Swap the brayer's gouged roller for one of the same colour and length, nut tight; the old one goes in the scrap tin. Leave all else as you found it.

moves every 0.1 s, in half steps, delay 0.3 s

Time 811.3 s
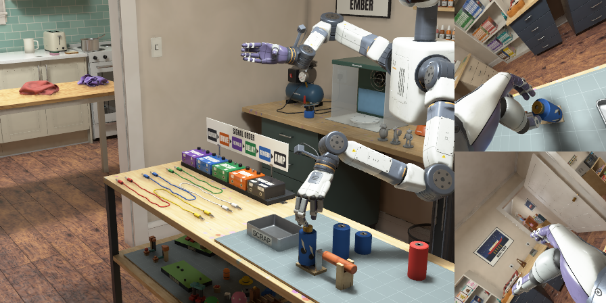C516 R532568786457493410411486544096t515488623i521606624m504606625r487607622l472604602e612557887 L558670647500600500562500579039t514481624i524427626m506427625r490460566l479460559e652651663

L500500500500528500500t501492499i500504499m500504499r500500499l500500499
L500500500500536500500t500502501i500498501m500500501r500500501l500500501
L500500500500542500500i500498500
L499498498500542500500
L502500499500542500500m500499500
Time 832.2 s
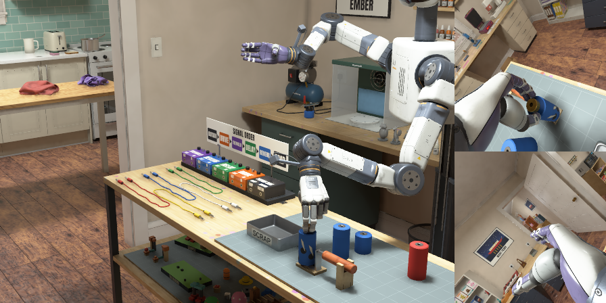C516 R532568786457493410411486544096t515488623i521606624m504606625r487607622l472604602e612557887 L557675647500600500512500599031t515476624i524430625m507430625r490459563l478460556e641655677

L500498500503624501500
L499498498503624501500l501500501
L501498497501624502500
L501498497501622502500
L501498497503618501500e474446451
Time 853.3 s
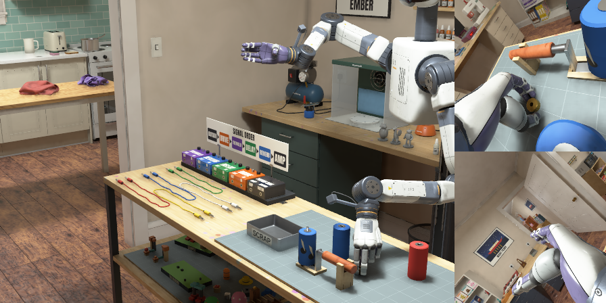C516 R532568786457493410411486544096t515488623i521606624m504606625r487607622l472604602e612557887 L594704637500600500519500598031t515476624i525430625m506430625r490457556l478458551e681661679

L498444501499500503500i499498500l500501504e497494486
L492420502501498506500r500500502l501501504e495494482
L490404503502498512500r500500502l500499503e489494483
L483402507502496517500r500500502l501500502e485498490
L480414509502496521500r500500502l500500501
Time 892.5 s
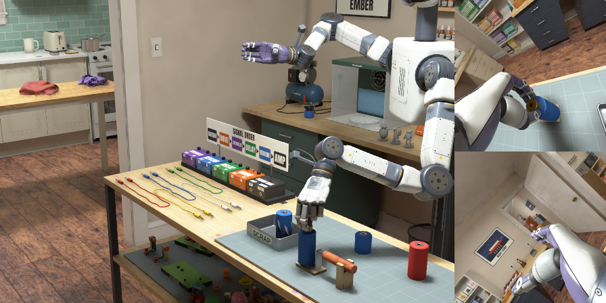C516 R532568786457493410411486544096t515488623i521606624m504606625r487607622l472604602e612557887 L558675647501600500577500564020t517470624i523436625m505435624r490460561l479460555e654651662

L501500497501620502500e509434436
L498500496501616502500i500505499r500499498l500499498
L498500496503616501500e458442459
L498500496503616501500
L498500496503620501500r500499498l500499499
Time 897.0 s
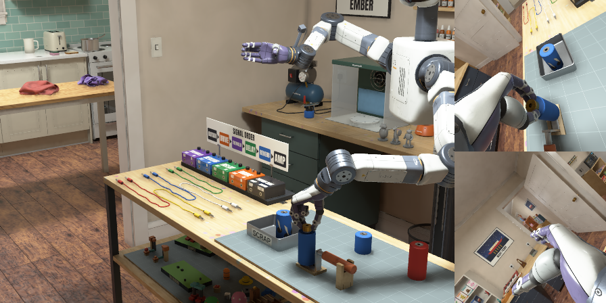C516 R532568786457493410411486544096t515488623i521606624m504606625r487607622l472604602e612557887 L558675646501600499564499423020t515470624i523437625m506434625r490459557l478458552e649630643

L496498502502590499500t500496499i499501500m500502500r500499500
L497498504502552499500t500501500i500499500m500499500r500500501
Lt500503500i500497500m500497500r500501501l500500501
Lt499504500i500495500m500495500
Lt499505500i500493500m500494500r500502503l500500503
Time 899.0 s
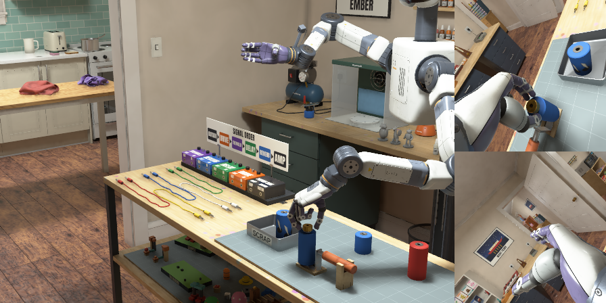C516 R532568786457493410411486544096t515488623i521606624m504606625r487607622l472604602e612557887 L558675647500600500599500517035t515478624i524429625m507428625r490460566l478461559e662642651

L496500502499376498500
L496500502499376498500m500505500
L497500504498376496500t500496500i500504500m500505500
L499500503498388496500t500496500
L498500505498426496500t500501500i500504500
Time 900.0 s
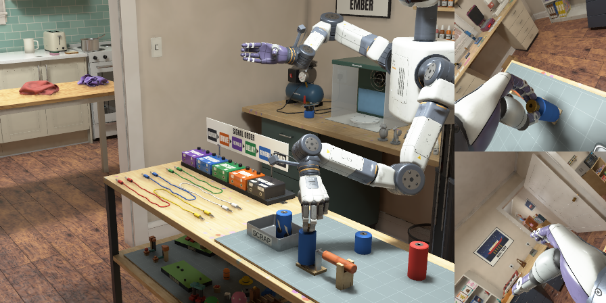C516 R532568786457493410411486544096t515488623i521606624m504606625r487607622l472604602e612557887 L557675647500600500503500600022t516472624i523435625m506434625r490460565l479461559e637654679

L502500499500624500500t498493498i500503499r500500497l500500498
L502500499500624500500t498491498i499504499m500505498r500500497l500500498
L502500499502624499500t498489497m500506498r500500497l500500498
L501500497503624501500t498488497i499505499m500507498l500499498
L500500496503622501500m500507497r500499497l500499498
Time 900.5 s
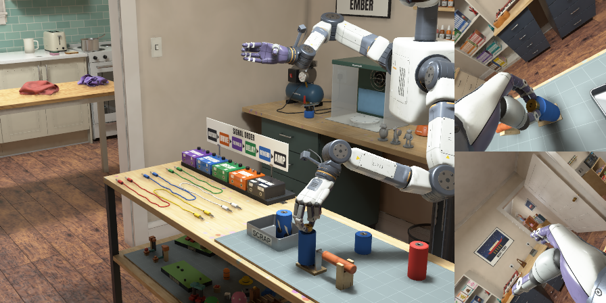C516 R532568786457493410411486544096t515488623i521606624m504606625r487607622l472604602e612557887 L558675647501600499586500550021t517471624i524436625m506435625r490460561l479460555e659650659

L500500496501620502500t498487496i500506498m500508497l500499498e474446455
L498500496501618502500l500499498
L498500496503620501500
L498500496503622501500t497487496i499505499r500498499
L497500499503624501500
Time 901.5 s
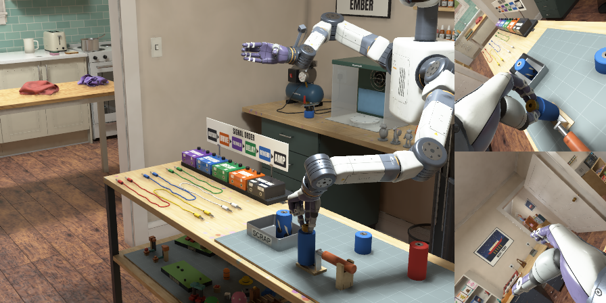C516 R532568786457493410411486544096t515488623i521606624m504606625r487607622l472604602e612557887 L558675646500600499507499400020t515471624i524437625m506435625r490458556l478458551e631625648

L501500502500418500500t499504500i500495500m500494500
L504500498500386500500m500495500
L502498499500378500500t500502500r500500501
L502498499501378502500t500502500i500498501r500501504l500501501
L499498503501380502500i500498501l501502505e602534495
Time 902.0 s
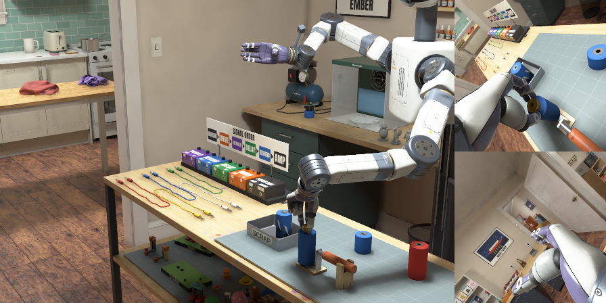C516 R532568786457493410411486544096t515488623i521606624m504606625r487607622l472604602e612557887 L558676646501600499544499410030t515476624i524432624m506429625r490459556l478458551e639629647

L499498503501384502500t500502500i500498500r500501507l500501504e576550523
L499500503501384502500i500498500l500501503e551558541
L500500500500380500500l500500502
L498500501498378501500r500500502e503560562
L498500501498378501500r499500502l500500502
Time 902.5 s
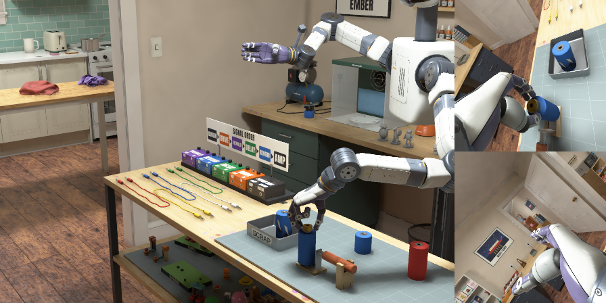C516 R532568786457493410411486544096t515488623i521606624m504606625r487607622l472604602e612557887 L558675647501600500598500479034t515478624i524429625m506429625r491460563l478460555e661639648

L498500501498376501500t500497500i500503500m500503500l501501503
L498500501499376498500t500496500i500504500m500504500
L496502502499376498500i500504500m500504500
L496502502499376498500t500497500i500504500m500504500l500500501
L497500504498378496500t499497500i500504500m500504500
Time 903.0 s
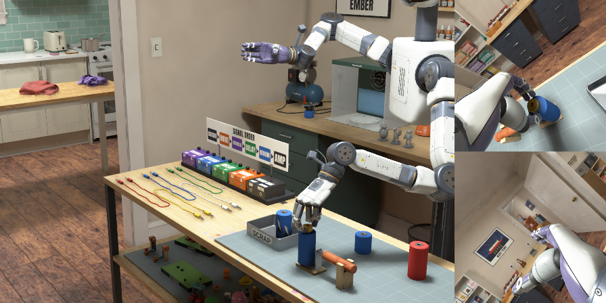C516 R532568786457493410411486544096t515488623i521606624m504606625r487607622l472604602e612557887 L558675647499600501569500573030t515476624i524430625m506431625r490460566l479461559e655653666

L498498505500408496500i500504500
L497498504500450496500t500501500i499500500m501500500
L500500500501516497500t501495499i499502499m500504498r500500499l500500499e512500484
L503502501499576498500t501489497i499504498m500506497r500500497l501500497
L504502500500612500500t501486496i500506498m499508497
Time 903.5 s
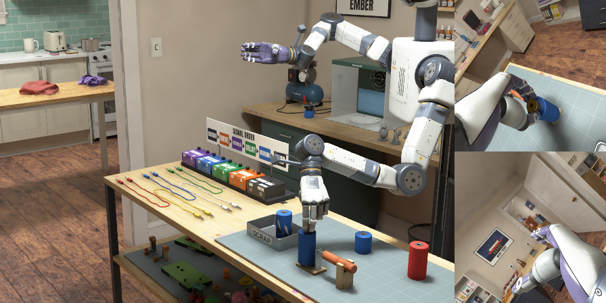C516 R532568786457493410411486544096t515488623i521606624m504606625r487607622l472604602e612557887 L557675647499600500493500600024t514473624i524435625m506434626r490460566l479461560e634654682

L503500501500622500500r500500497l501499497e600490419
L500500500500624500500i499506499r500500497l501499497
L500500500500624500500t499488497
L502500499500626500500r500500497l500500498
L501500497503626501500t498488497r500499497l500500498
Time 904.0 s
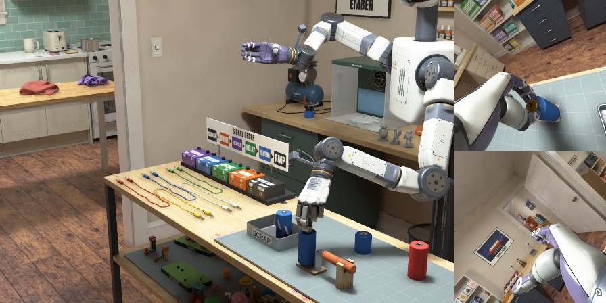C516 R532568786457493410411486544096t515488623i521606624m504606625r487607622l472604602e612557887 L558675647500600500568500573020t517471623i524436624m506435625r490460562l479460556e654653666

L501500497503622501500
L500500496503618501500r500499497l500499498e483444448
L500500496501618502500
L498500496501618502500
L498500496501618502500t498488497r500499499l500499499
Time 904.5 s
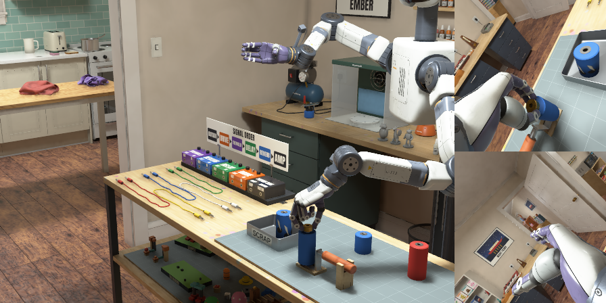C516 R532568786457493410411486544096t515488623i521606624m504606625r487607622l472604602e612557887 L558675647501600500598499479020t516471624i523436625m506435625r490459558l479460553e661639647

L498500496502622499500
L496500497502624499500
L497500499502624499500t498489497r500499499
L498498501502602499500t499495498i500502499m500503499
L498498501502562499500t501500500i500499500m500499500r500501500
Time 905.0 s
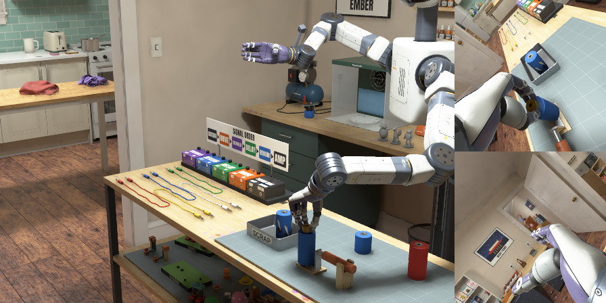C516 R532568786457493410411486544096t515488623i521606624m504606625r487607622l472604602e612557887 L558675646500600499534499406020t516471624i523436625m506435625r490458557l478458551e639629646

L498498501500526500500t500502500i500497500m500497500r500501501
Lt500503500i500495500m500495500
Lt499504500m500495500
Li500497500m500497500
Lt499502500i500498500m500498500r500500502l500501501
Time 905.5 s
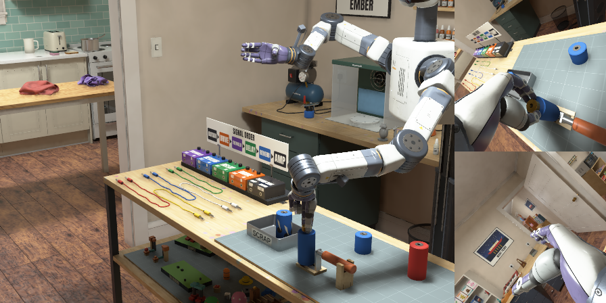C516 R532568786457493410411486544096t515488623i521606624m504606625r487607622l472604602e612557887 L558675646499600500486500401026t517474624i523434625m506432625r490459557l478458551e625623651

L500502500499490498500t499502500i500498500r500501504l501502505
L500502500500452500500l500501504
L502502499500410500500i500498501r500501506l500501503
L504500498500384500500l500500502
L504498500500378500500r500499503
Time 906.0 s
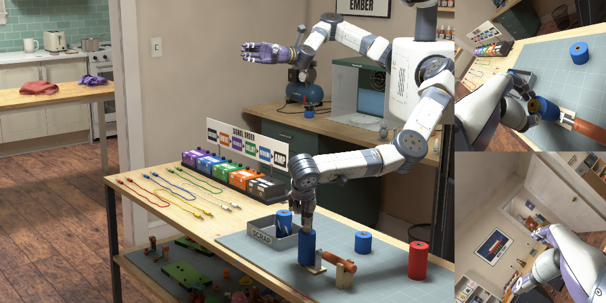C516 R532568786457493410411486544096t515488623i521606624m504606625r487607622l472604602e612557887 L557676647500600500498500400034t515477624i523429625m506429625r490460560l478460555e628624650

L503496501501378502500r500500502l501500502
L499498503501378502500e604532494
L497498504501382502500r500500501l500500502e579546521
L499500503499384503500l500500502e552560542
L500500500499382503500
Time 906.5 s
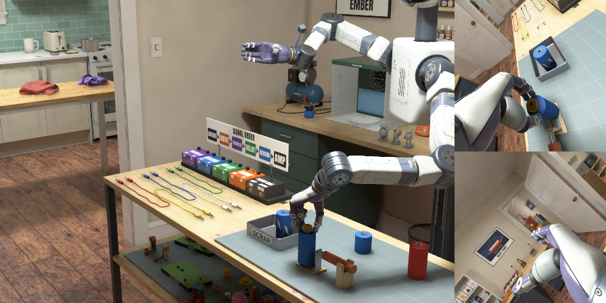C516 R532568786457493410411486544096t515488623i521606624m504606625r487607622l472604602e612557887 L558676646501600500583499444035t515478624i523428626m506429625r490460565l479460557e655634644

L498500501498380501500e504564566
L498498501498380501500
L496498502500378500500t500496501i500506500m501504501
L498500501500378500500
L496500502499378498500t500496500i500506499m500504500
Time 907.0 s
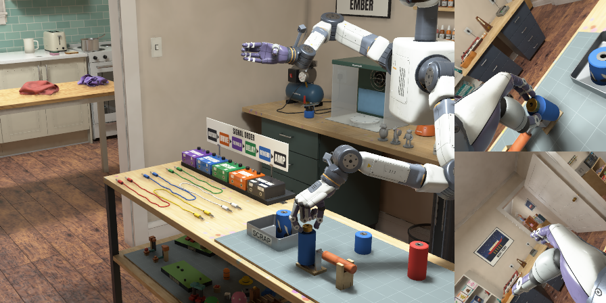C516 R532568786457493410411486544096t515488623i521606624m504606625r487607622l472604602e612557887 L558675647500600501592500539035t515478624i523428626m506429625r490460566l479460559e660649658

L499500503498380496500t500495500i500505500m500505500
L497500504498384496500t500497499i500502499m500502499
L497500504498418496500t500492498i500504499m500504499r500500498l500500499
L499500503499464498500t502486496i499506498m500506497r500500497l500500497
L503500501499530498500t502486496i499507498m499508497l501500497
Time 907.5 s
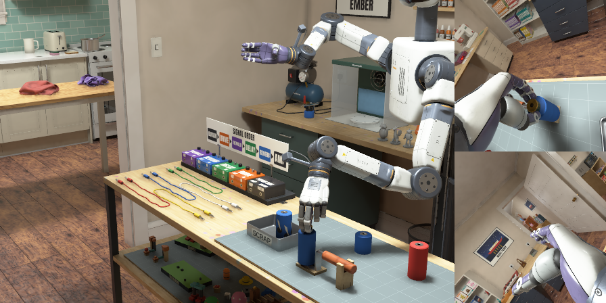C516 R532568786457493410411486544096t515488623i521606624m504606625r487607622l472604602e612557887 L558675647499600501516499599023t515473625i524435626m506434626r490460566l479460559e640655678

L503500501500584500500t502486496i499507498m499509497r500500497e573504445
L502500499500614500500r500500497l501499498
L502500499500620500500t499487496i499507498l500500498
L502500499500622500500m500507497r500500497l500500498
L502500499500622500500l500500498
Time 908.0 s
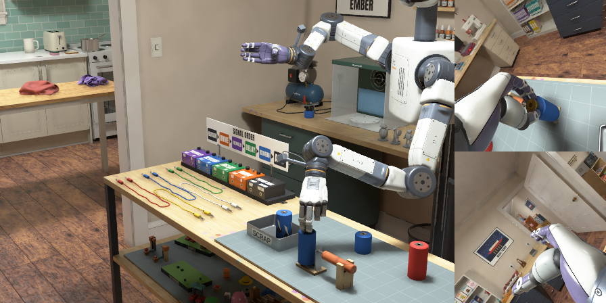C516 R532568786457493410411486544096t515488623i521606624m504606625r487607622l472604602e612557887 L558676647500600500543500590020t517471624i524437625m506435625r490460562l479460556e647655673

L502500499500622500500r500499497l500499498
L501500497501620502500
L501500497503620501500
L500500496503618501500t498487497r499499499l500499498e474446451
L498500496501618502500
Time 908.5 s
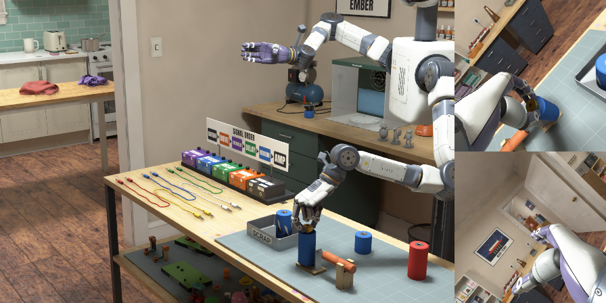C516 R532568786457493410411486544096t515488623i521606624m504606625r487607622l472604602e612557887 L558676647501600499599499511020t517471624i524437625m505435625r491459558l479459553e662644653

L496500497501620502500
L498500496503622501500r500499499
L496500497503622501500
L497500499502622499500
L496500500500618500500t498489497i499505499m501506498
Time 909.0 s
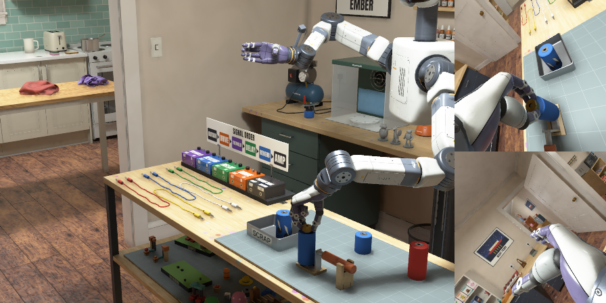C516 R532568786457493410411486544096t515488623i521606624m504606625r487607622l472604602e612557887 L558676647500600499563499423020t516471624i524437625m505435625r490458557l478458551e648633646

L496498502502588499500t499496499i500502500m500502500
L496498502502550499500t500501500i500499500m500499500
Lt500503500i500497500m499497500
L498500501500506500500t500504500i500495500m500495500
Lt499506500i500493500m500494500r500502503l500501501
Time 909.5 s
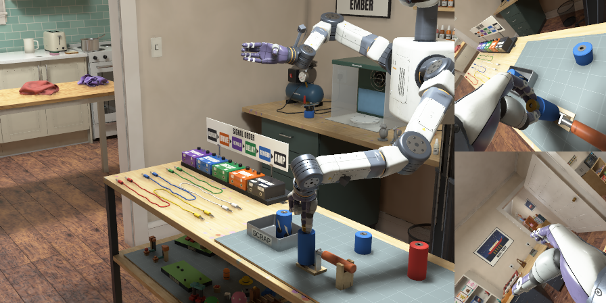C516 R532568786457493410411486544096t515488623i521606624m504606625r487607622l472604602e612557887 L558676646500600500489500401022t516472624i524437625m506434625r490458556l478458551e625623651

Lt499504500i500493500m501496500r500502506l501502506
Li500496500r500500505l500501504
L500500500500482500500t499499500i499500500m500501500r500500503l500501503
L503500501500442500500t499499500i500501500m500501500r500500502l501502503
L504500498500408500500r500500502l501502503
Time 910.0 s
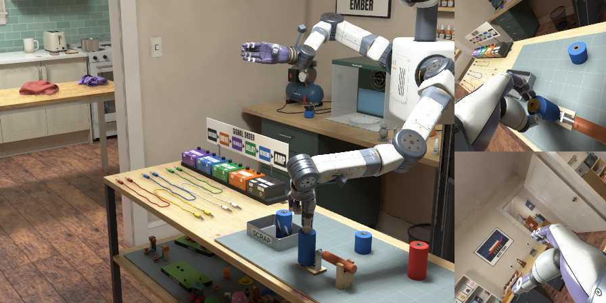C516 R532568786457493410411486544096t515488623i521606624m504606625r487607622l472604602e612557887 L557676647500600500487500401035t516478624i524428625m506428625r490459561l478460555e624623651

L504500498500392500500r500500502
L502498499501390502500r500500502
L501498502501390502500r500500502l500499501
L499498503501390502500e596530496
L499500503501390502500l500499501
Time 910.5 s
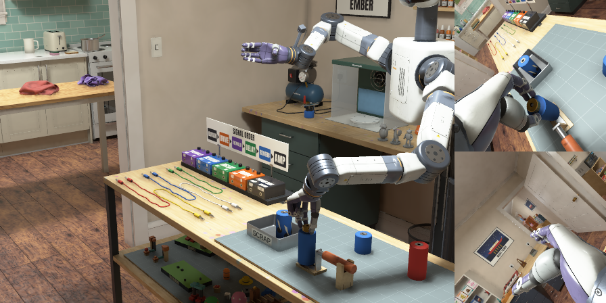C516 R532568786457493410411486544096t515488623i521606624m504606625r487607622l472604602e612557887 L558676646501600500553499415033t515477624i524429625m506429625r490459564l479462558e644632646

L499500503501390502500e560532515
L499500503500392500500r500501501
L499500503500392500500e513552545
L498500501498390501500
L498502501500390500500
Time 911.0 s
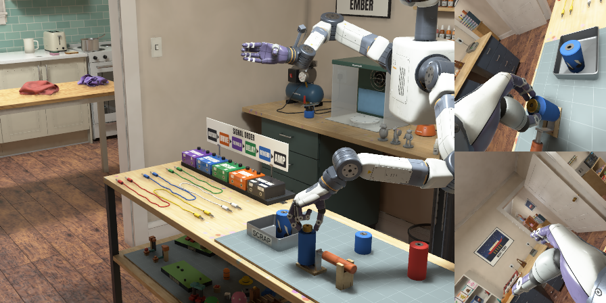C516 R532568786457493410411486544096t515488623i521606624m504606625r487607622l472604602e612557887 L558676647501600500600499491033t515477624i524429625m506429625r490459566l479461559e662639648

L498500501500388500500
L498500501499388498500
L497500504499388498500
L496500502499390498500
L497502504501390497500
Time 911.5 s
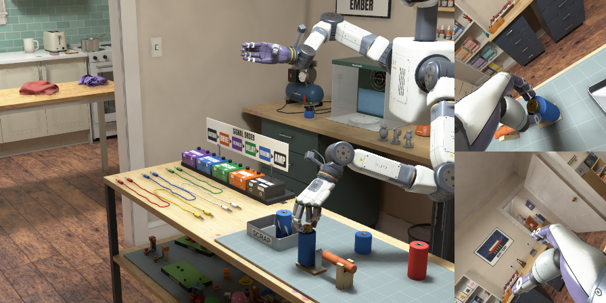C516 R532568786457493410411486544096t515488623i521606624m504606625r487607622l472604602e612557887 L558676647499600500567500575033t515477624i524429625m506429625r490460566l479461559e654652664

L497502504501410497500
L498500505501448497500
hold
L501500502499496498500
Lt500489500i500510500m500510500
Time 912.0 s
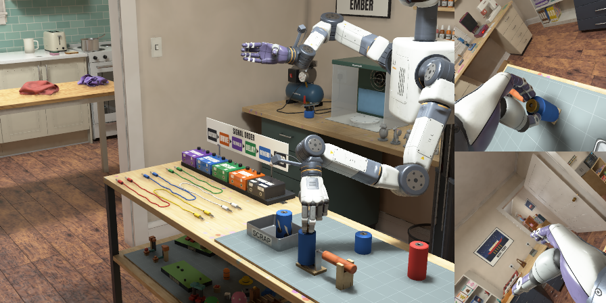C516 R532568786457493410411486544096t515488623i521606624m504606625r487607622l472604602e612557887 L557675647499600500495500600033t515477624i524429625m506429625r490460566l479461559e635654680

Lt500494499i499502500m500502500r500500499
Lt500497500i500502500m500502500r500499500
Lt500497499i499502500m500503499
L500500500t501485496i499509498m500509497r500500498l500500499
Lt503474491i498514496m499515495r500500497l501500497
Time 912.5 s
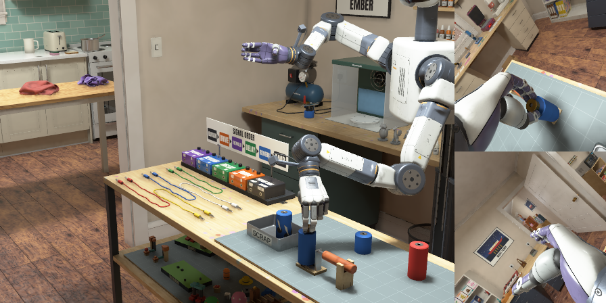C516 R532568786457493410411486544096t515488623i521606624m504606625r487607622l472604602e612557887 L557675647499600500493500600025t515472624i524432625m506432625r490460566l479461559e635654680

L500500500502508499500t503471488i498515495m499516493
L500500500500522500500t502478492i499511497m500513495r500500497
L500500500500536500500t502481494i499509498m500511496r500500497l500500498e533502473
L503500501500542500500l500500498
L502500499500542500500t501481493r500500497l500500498
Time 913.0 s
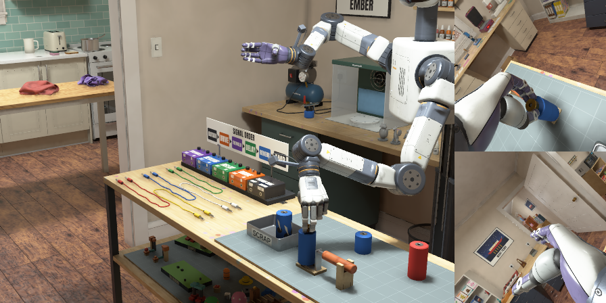C516 R532568786457493410411486544096t515488623i521606624m504606625r487607622l472604602e612557887 L557676647500600500499500600019t516469624i524436625m506434625r490460563l479461557e636654679

L500500500500542500500t500481493i498509497r500500497l500499498
L500500500500542500500t499479493i498510497m500512496l500499498
L500500500500542500500t499481493i498509497m500511496r500499497l500499498
L501500502500540500500l500499498
L500500500500542500500i499509497
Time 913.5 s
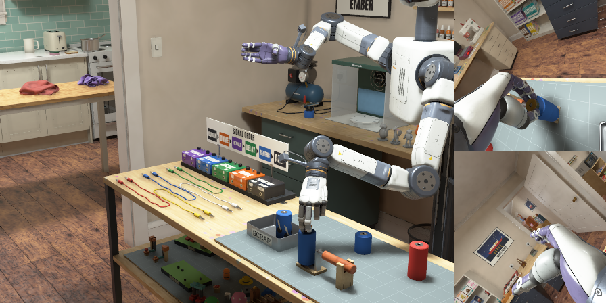C516 R532568786457493410411486544096t515488623i521606624m504606625r487607622l472604602e612557887 L557676647500600500538500593019t516469624i524436625m505434625r491460558l479460553e645654672

L500500500500534500500t499478492i499511496m501512495r499499499l500499499
L500500500500520500500t499475490i499512496m501513494
Lt498473489i498513496m500514494r499498499
hold
hold
